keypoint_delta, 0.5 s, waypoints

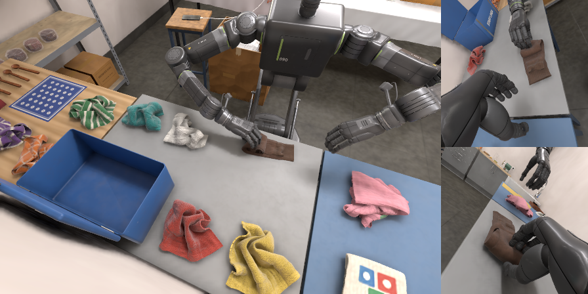R 131 709 494, 42 88 -20, 79 -47 -39, 30, tips 15 24 124, 21 68 125, 4 70 125, -12 67 122, -28 69 109. L 407 587 398, 0 100 0, 100 0 1, 55, tips 14 -12 125, 21 -82 125, 4 -82 126, -13 -82 122, -28 -85 109. Base. Camera 1514, 0 84 54, 100 0 0

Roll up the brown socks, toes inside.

R497511503536481482504492498t500510501i500490500m500490501r500492500l500492500 L500500500505500500496500500t500500500i500500500m500500500r500499500l500500500 B500500500
